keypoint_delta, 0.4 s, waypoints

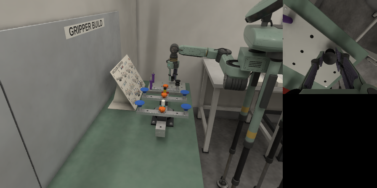R 251 573 1425, 0 100 0, 88 0 47, 33. Base. Camera 644, -1 45 89, 100 1 0

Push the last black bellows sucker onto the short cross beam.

R499476499510500505490500494
